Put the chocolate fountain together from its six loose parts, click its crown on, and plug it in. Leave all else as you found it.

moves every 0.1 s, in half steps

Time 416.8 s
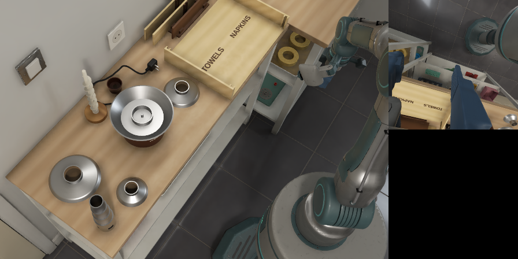C562 R614782446500600500450500413090e608659371

R501498497
E509501
E531505
E563511
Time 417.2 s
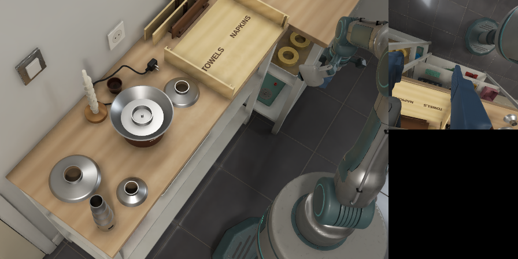C562 R614782446500600500450500413090e608659371

E596516
E623521
E640523
E644524
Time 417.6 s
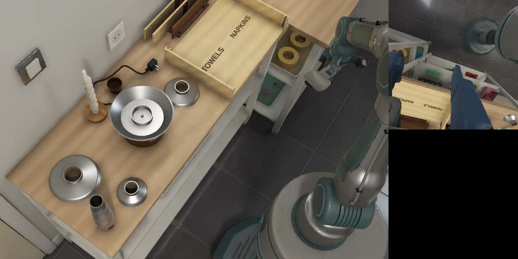C562 R614782446500600500450500413090e608659371

E636523
E615519
E584514
hold
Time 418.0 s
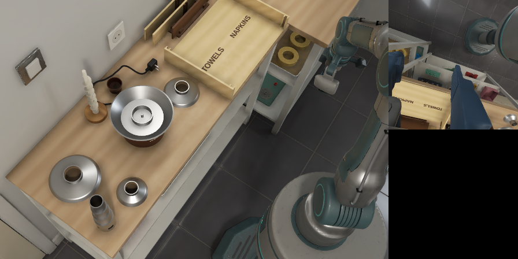C562 R614782446500600500450500413090e608659371

hold
hold
hold
hold
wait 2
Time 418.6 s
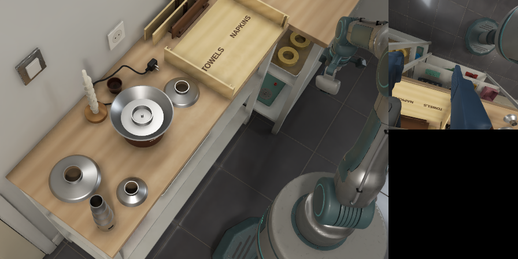C562 R614782446500600500450500413090e608659371

R484496495501500502460
R462492494501500502460
R435490491502500503460
R413490489503500505460
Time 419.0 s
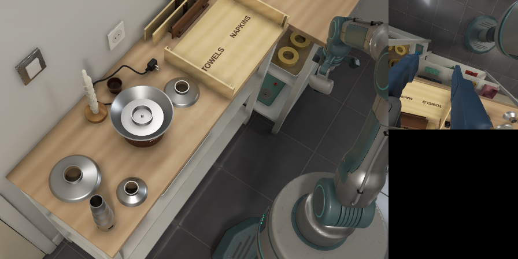C562 R606781446499600501450500413056e606658369

R400488490503500505500
R395486489503500505500
R390486489504500507500
R390488489504500507500
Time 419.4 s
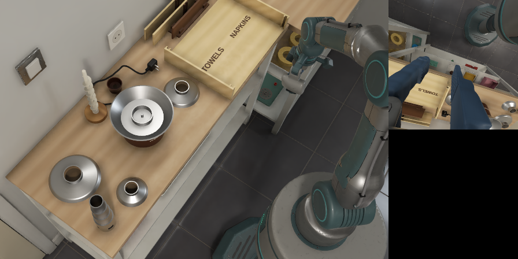C562 R583779444496600503450501414050e600658367

R390486489502498508500
R390486489502498508500
R391486490502500508500
R390488488504500507500
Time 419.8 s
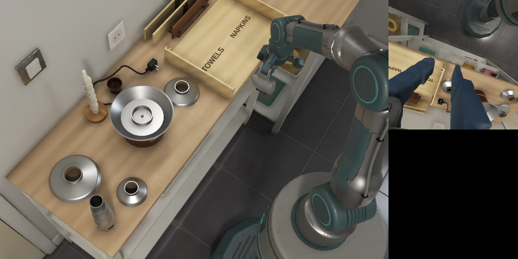C562 R560776442492600505450500413040e594658366

R390486488504500507500
R388486489502500508500
R389486491502500508500
R391488490504500507500
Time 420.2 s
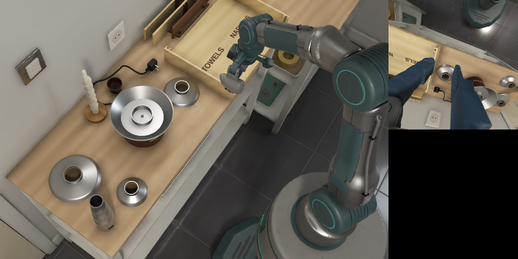C562 R536774441488599507450500413040e586660367

R390486488504500507500
R390486489502498508500
R388486490502498508500
R389488491504500507500
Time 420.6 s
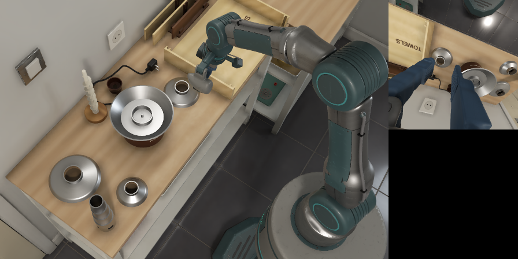C562 R512771439484598509451500413040e577663369

R389486491504500507500
R388486489504500507500
R390486488502500508500
R391486490502498508500
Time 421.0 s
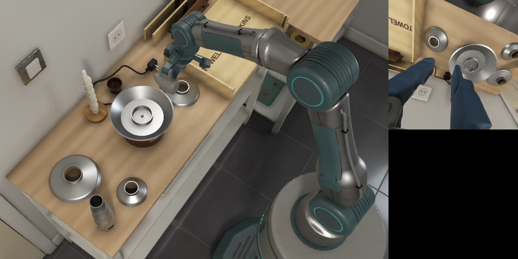C562 R488769437481597511450500413040e566668372

R392486492505498509500
R391488489504500507500
R391486489504500507500
R389486490504500507500
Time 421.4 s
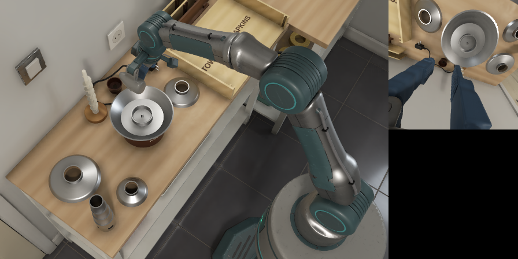C562 R465767435477596514451501413040e554675373

R391486489502500508500
R392488491502500508500
R398488493504498507500
R408488492504498507500
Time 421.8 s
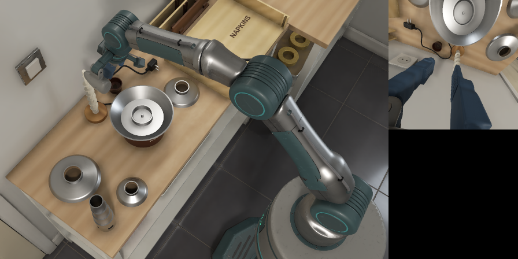C562 R441764434473595515451500413040e540687375

R430490493
R451492495503500505500
R477494496
hold
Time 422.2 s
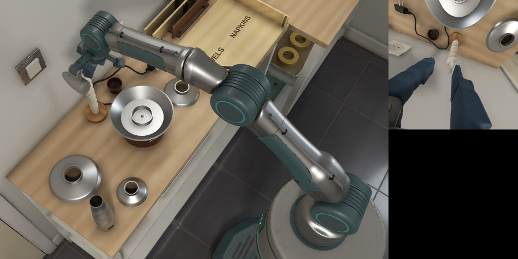C562 R430763433471594517451501413040e533695376

hold
R503496501
hold
hold
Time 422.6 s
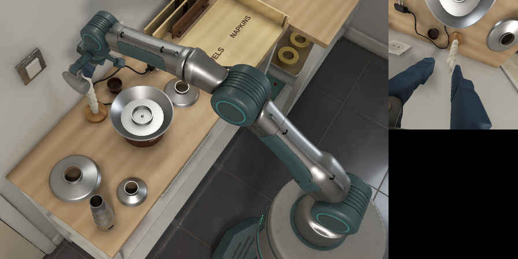C562 R430763433470594517451500413040e533695376

hold
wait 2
R504496498
R505494497
hold
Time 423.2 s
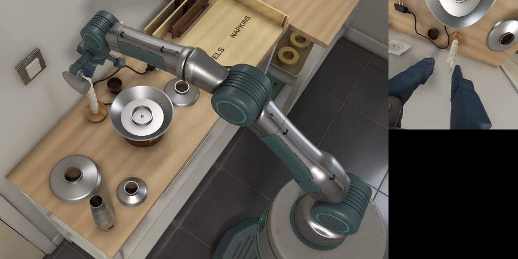C562 R430763432470594517451500413040e533695376

hold
hold
R496506502
R491516505501500502500
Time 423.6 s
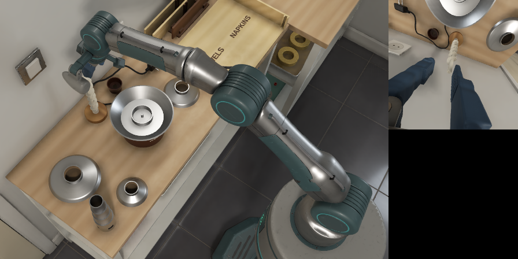C562 R429764433470594517451500413040e533695376

R485526506502500504500
R481530508502500504500
R483530507502500504500
R488526507
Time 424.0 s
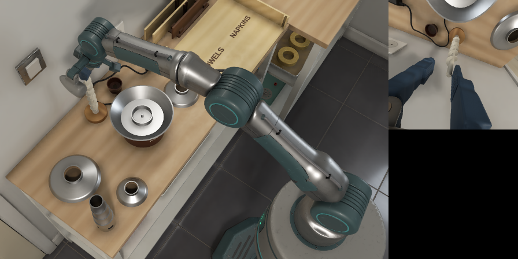C562 R425771435468593518451500413040e530700377

R495516503
R498506501501500502500
R502502499
hold
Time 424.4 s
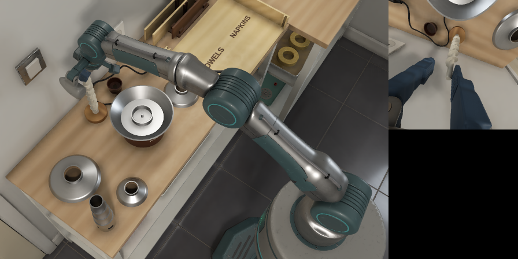C562 R424773435467593519451500413040e529702378

hold
hold
R503498501500500500460
hold
R504498498
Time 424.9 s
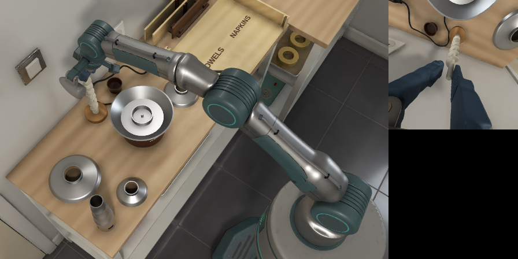C562 R424773436468593518451500413011e529702378

hold
R504496498
hold
R502494499
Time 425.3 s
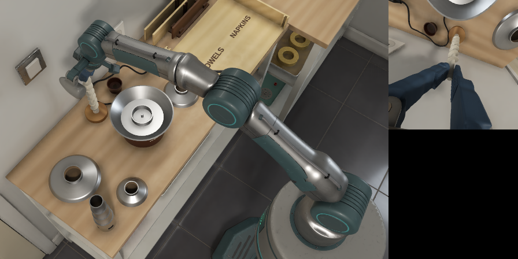C562 R424773435467593518451500413010e529702378

R504488498
R504476498
R504460498
R507440496
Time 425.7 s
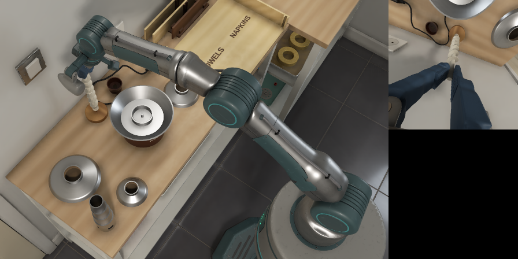C562 R424767435468593518451500413010e529701378

R517422493
R530410488500502500500
R543406483
R558416477500504500500
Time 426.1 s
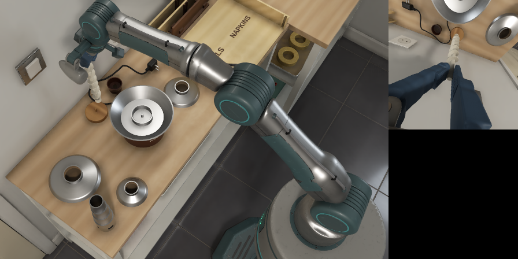C562 R431748433467593519450500413010e535693375

R576432471
R591452469500502500500
R600472470500502500500
R604488472499504498500
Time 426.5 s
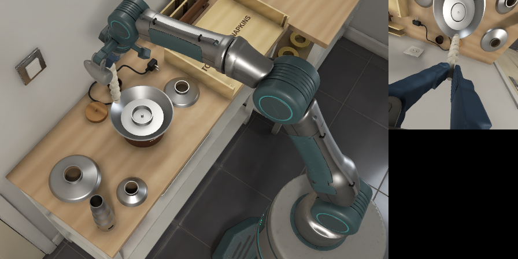C562 R450740426467592520448500414010e552674367

R600500474
R585512479
R565526484
R540532492
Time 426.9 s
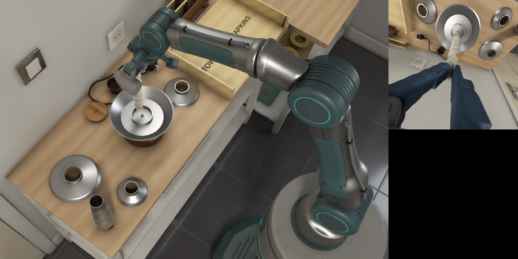C562 R466744422468593520448500415010e566664361

R519530496
R505520497
hold
hold
